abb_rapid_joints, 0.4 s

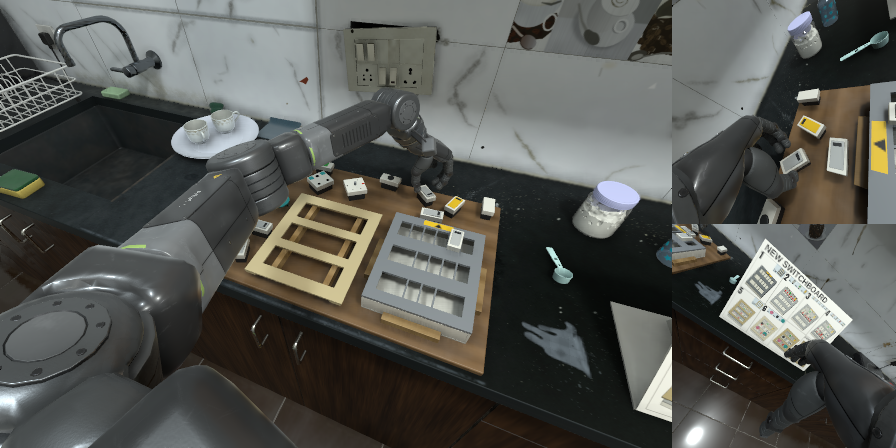R joints -34 69 69 120 91 -89 -1, 308 -465 225, 0 0 -100, 97 24 0, 96, tips 15 -12 123, 21 106 124, 4 106 125, -13 107 122, -28 104 102. L joints 73 34 -64 54 80 -59 -18, 662 252 61, -2 0 -100, -84 53 1, 36, tips 15 -21 124, 24 -72 125, 6 -72 125, -10 -40 66, -21 -39 60. Torso joints 309. Base. Head 38 44. Camera 70 49 542, 54 44 -72, 61 -79 -2
T_ROB_R: MoveAbsJ [-33.6,68.8,69.2,119.8,90.8,-88.9,-1.5], vmax, fine, tool0;
T_ROB_R: g_MoveTo 96.0;
T_ROB_R: Set_thumb [15.0,-12.1,123.1];
T_ROB_R: Set_index [21.1,105.7,124.2];
T_ROB_R: Set_middle [4.0,106.4,125.3];
T_ROB_R: Set_ring [-12.5,106.7,121.6];
T_ROB_R: Set_little [-28.2,104.4,102.2];
T_ROB_L: MoveAbsJ [73.1,33.7,-63.7,54.5,79.7,-58.7,-18.5], vmax, fine, tool0;
T_ROB_L: g_MoveTo 35.8;
T_ROB_L: Set_thumb [15.3,-21.4,123.9];
T_ROB_L: Set_index [23.8,-72.2,125.2];
T_ROB_L: Set_middle [6.5,-72.1,125.1];
T_ROB_L: Set_ring [-9.7,-40.2,65.7];
T_ROB_L: Set_little [-21.2,-38.8,59.7];
Set_torso [309.5];
Set_base [0.0,0.0,0.0];
Set_head [37.9,44.4];

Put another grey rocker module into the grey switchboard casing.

T_ROB_R: Set_thumb [14.9,-12.0,123.1];
T_ROB_R: Set_index [21.1,105.6,124.3];
T_ROB_R: Set_middle [3.9,106.3,125.3];
T_ROB_R: Set_ring [-12.6,106.7,121.6];
T_ROB_R: Set_little [-28.2,104.3,102.2];
T_ROB_L: MoveAbsJ [72.3,34.0,-63.6,55.1,79.3,-57.5,-18.6], vmax, fine, tool0;
T_ROB_L: g_MoveTo 36.2;
T_ROB_L: Set_thumb [15.4,-21.5,123.9];
T_ROB_L: Set_index [23.7,-72.2,125.1];
T_ROB_L: Set_middle [6.4,-72.2,125.1];
T_ROB_L: Set_little [-20.8,-38.6,59.9];
Set_base [0.1,-0.1,0.0];
